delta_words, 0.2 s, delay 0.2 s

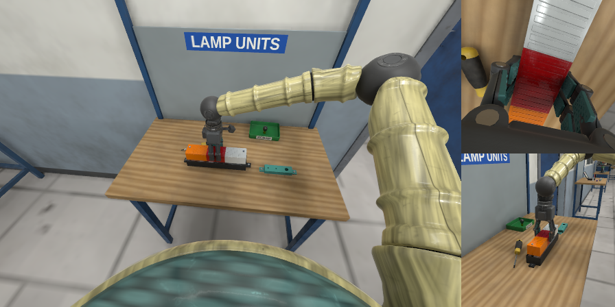R -65 578 545, 0 100 0, -10 0 -99, 58. Camera 656, 0 73 68, 100 0 0

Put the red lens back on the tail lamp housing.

R down 3 tipaway 0 close 4
